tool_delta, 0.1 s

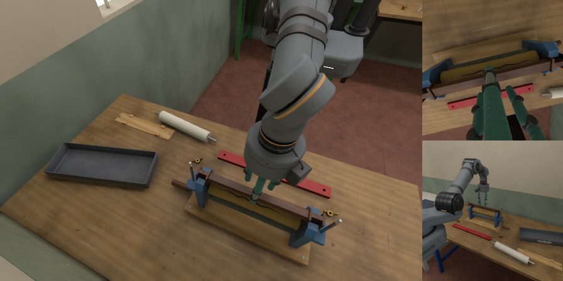R 105 472 208, 0 100 0, -99 0 -10, 54. Base. Camera 690, -2 80 60, 100 2 0

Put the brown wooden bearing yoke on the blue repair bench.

R500499522500500499500
